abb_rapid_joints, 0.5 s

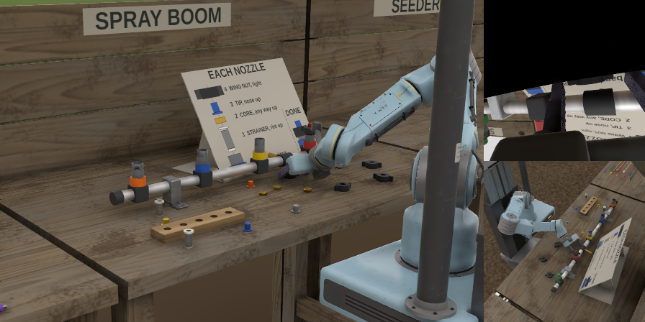R joints 62 65 69 137 53 -80 137, 556 -110 839, 80 -20 -57, 24 97 -1, 62. Torso joints 449. Base. Camera -745 1193 1375, 74 -62 -27, -64 -77 1
MoveAbsJ [62.0,65.0,68.6,136.6,53.5,-79.7,136.8], vmax, fine, tool0;
g_MoveTo 62.2;
Set_torso [448.6];
Set_base [0.0,0.0,0.0];

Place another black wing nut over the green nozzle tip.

MoveAbsJ [61.0,66.4,68.5,133.2,53.3,-78.0,134.1], vmax, fine, tool0;
